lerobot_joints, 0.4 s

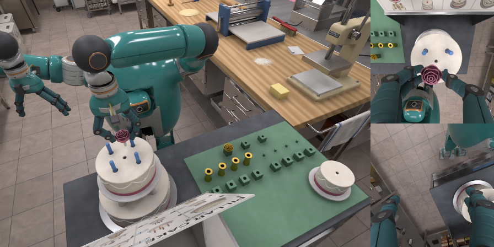R joints 107 96 -57 127 131 -107 -26, 261 -279 297, 0 0 -100, 0 100 0, 126, tips 0 -75 146, 12 74 147, -12 74 147. L joints 134 38 -90 69 -52 100 -14, 442 16 346, 0 1 -100, 28 -96 -1, 31, tips 0 24 146, 12 -25 147, -12 -24 147. Torso joints 487. Base. Camera 854 168 786, -71 4 -71, 8 100 -2
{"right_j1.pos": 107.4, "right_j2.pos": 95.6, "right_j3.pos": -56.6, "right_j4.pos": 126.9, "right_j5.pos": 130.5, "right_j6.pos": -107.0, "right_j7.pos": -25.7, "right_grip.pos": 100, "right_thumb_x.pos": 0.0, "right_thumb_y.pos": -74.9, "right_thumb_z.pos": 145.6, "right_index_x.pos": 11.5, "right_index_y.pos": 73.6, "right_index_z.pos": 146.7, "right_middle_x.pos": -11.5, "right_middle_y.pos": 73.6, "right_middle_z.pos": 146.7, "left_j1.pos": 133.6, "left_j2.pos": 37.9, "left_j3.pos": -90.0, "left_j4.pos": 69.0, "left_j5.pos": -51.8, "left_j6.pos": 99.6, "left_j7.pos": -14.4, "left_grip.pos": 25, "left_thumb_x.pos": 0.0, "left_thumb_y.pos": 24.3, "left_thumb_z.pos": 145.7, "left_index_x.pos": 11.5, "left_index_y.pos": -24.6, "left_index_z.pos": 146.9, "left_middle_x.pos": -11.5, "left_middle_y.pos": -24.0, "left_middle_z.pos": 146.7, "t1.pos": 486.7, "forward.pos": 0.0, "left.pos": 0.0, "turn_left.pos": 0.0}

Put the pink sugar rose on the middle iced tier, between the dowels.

{"right_j1.pos": 107.4, "right_j2.pos": 95.7, "right_j3.pos": -56.5, "right_j4.pos": 127.0, "right_j5.pos": 130.5, "right_j6.pos": -106.9, "right_j7.pos": -25.7, "right_grip.pos": 100, "right_thumb_x.pos": 0.0, "right_thumb_y.pos": -74.9, "right_thumb_z.pos": 145.6, "right_index_x.pos": 11.5, "right_index_y.pos": 73.6, "right_index_z.pos": 146.8, "right_middle_x.pos": -11.5, "right_middle_y.pos": 73.6, "right_middle_z.pos": 146.8, "left_j1.pos": 131.4, "left_j2.pos": 37.2, "left_j3.pos": -90.3, "left_j4.pos": 72.1, "left_j5.pos": -52.8, "left_j6.pos": 95.5, "left_j7.pos": -11.9, "left_grip.pos": 13, "left_thumb_x.pos": 0.0, "left_thumb_y.pos": 13.7, "left_thumb_z.pos": 142.8, "left_index_x.pos": 11.5, "left_index_y.pos": -15.9, "left_index_z.pos": 144.8, "left_middle_x.pos": -11.5, "left_middle_y.pos": -16.8, "left_middle_z.pos": 145.2, "t1.pos": 486.7, "forward.pos": 0.0, "left.pos": 0.0, "turn_left.pos": 0.0}
